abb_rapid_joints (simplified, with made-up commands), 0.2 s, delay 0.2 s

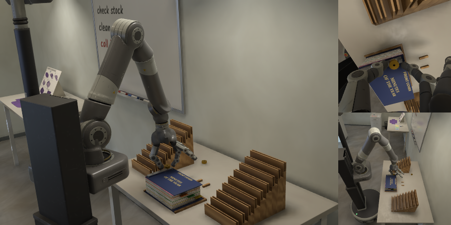R joints 14 25 18 132 -31 28 52, 464 6 113, 5 -4 -100, 82 -56 6, 35, tips 0 -30 176, 30 125 156, 0 28 178, -30 124 157. Torso joints 806. Base. Camera -777 -1152 861, 71 64 -28, 66 -75 -6
MoveAbsJ [14.0,24.6,17.9,131.9,-31.3,27.5,51.7], v10, fine, tool0;
g_MoveTo 34.7;
Set_thumb [0.0,-30.2,176.0];
Set_index [30.3,125.2,156.4];
Set_middle [0.0,27.8,178.1];
Set_ring [-30.3,124.3,156.8];
Set_torso [805.9];
Set_base [0.0,0.0,0.0];

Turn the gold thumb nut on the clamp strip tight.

MoveAbsJ [29.6,27.4,33.2,132.2,-41.5,29.0,8.9], v400, fine, tool0;
g_MoveTo 34.3;
Set_thumb [0.0,-29.3,176.0];
Set_index [30.3,125.2,156.3];
Set_middle [0.0,27.2,178.3];
Set_ring [-30.3,124.4,156.7];
